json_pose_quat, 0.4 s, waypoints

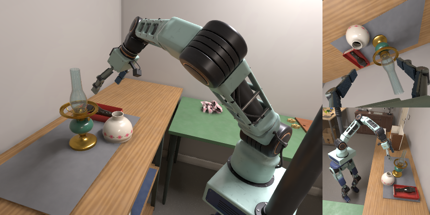R 601 194 313, 52 19 -83, -33 94 1, 130. Base. Camera -43 572 604, 59 -67 -45, -72 -69 10
{"arm": {"position": [0.601, 0.194, 0.313], "rotation": [0.283, -0.158, 0.945, 0.052], "gripper": 0.130}, "base": [0.000, 0.000, 0.000]}

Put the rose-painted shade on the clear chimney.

{"arm": {"position": [0.599, 0.118, 0.234], "rotation": [0.287, -0.097, 0.953, 0.034], "gripper": 0.138}, "base": [0.000, 0.000, 0.001]}
